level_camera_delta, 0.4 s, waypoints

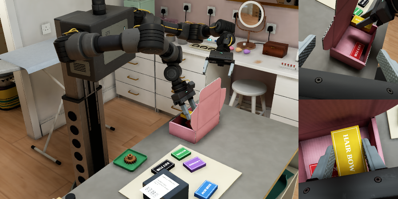R 175 776 1305, 40 86 -33, -63 0 -78, 48. L 309 657 1487, -33 50 -80, -93 0 38, 110. Base. Camera 881, -1 47 88, 100 2 0

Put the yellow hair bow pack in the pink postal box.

R506569496500500500487 L500500500
